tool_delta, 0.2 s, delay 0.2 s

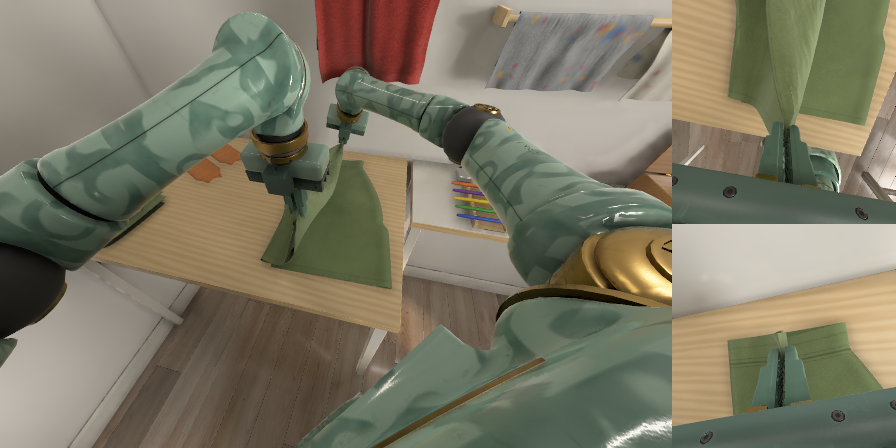R 24 364 683, -9 86 50, 98 18 -14, 4. L -66 276 280, 2 99 10, 97 0 -23, 4. Base. Head -34 49. Camera 1269, 0 75 66, 100 0 0

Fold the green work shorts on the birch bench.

R499472505500500500496 L500499500500500500496 B480483500 E500500
